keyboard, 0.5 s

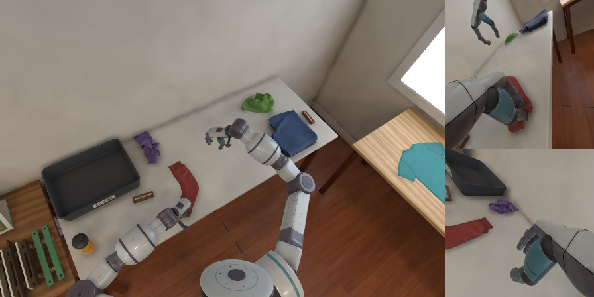R 70 1377 919, 0 100 0, -85 0 52, 50, tips 21 23 153, 29 94 155, 6 93 154. L -87 1522 549, 1 100 6, -37 6 -93, 0, tips 21 -46 154, 30 -67 155, 5 -63 155. Base. Camera 1546, 7 84 54, 100 -8 0

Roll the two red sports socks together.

L> d4 r6 w5 k8 j3
